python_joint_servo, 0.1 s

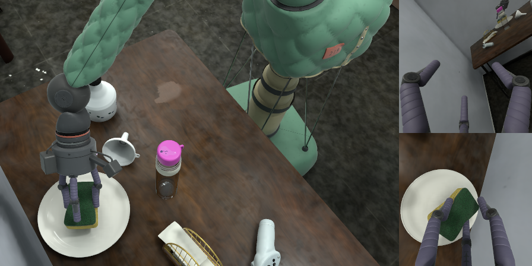R joints 74 32 28 52 50 34 -2, 346 -833 84, 58 -22 -78, 72 -30 63, 54. L joints 21 30 27 88 72 74 19, 559 105 259, 24 -97 -7, -95 -23 -21, 102. Torso joints 277. Camera 671 -802 890, -42 30 -86, 43 90 10
right.servo_j([1.289, 0.565, 0.490, 0.913, 0.871, 0.599, -0.041])
right.gripper.move(0.054)
left.servo_j([0.371, 0.525, 0.467, 1.537, 1.250, 1.295, 0.334])
left.gripper.move(0.102)
torso.move(0.277)

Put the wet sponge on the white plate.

right.servo_j([1.297, 0.642, 0.507, 0.841, 0.926, 0.601, -0.146])
